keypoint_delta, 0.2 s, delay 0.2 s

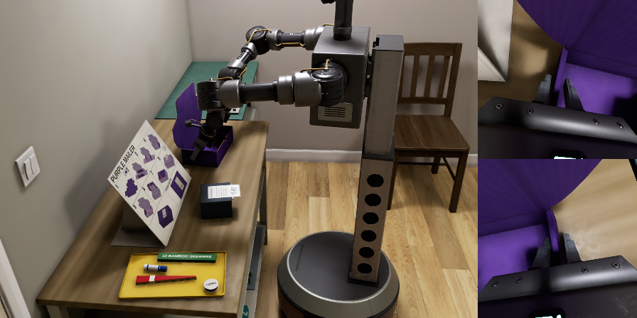R -171 966 1931, -47 87 13, 24 -1 97, 26. L -230 966 1698, -48 87 11, 24 1 97, 26. Base. Camera 1015, -2 50 86, 100 5 0

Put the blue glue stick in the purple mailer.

R500498499498499500498500500 L501498498498498504498499504 B500500500
